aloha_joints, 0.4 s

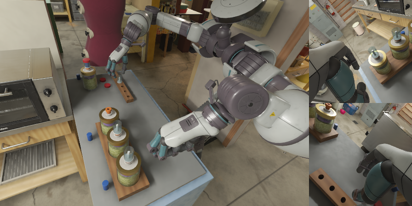R joints 128 52 -94 118 -110 60 -136, 706 -107 152, 2 0 -100, 87 48 1, 47, tips 21 24 153, 34 92 155, 9 92 154. L joints 153 92 -104 114 82 -73 25, 619 538 253, 0 0 -100, -100 -3 0, 23, tips 24 -28 133, 25 -88 135, 9 -54 92. Torso joints 394. Camera 783 772 673, -27 -71 -64, -96 27 11
[2.672, 1.602, -1.815, 1.990, 1.423, -1.283, 0.433, 0.19, 0.024, -0.028, 0.133, 0.025, -0.088, 0.135, 0.009, -0.054, 0.092, 2.234, 0.916, -1.646, 2.067, -1.928, 1.052, -2.381, 0.40, 0.021, 0.024, 0.153, 0.034, 0.092, 0.155, 0.009, 0.092, 0.154, 0.394]

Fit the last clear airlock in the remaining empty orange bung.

[2.673, 1.599, -1.814, 1.986, 1.425, -1.285, 0.432, 0.20, 0.025, -0.028, 0.133, 0.025, -0.088, 0.135, 0.009, -0.054, 0.093, 2.221, 1.054, -1.670, 2.082, -1.886, 0.987, -2.522, 0.40, 0.021, 0.024, 0.153, 0.034, 0.092, 0.154, 0.009, 0.092, 0.154, 0.392]
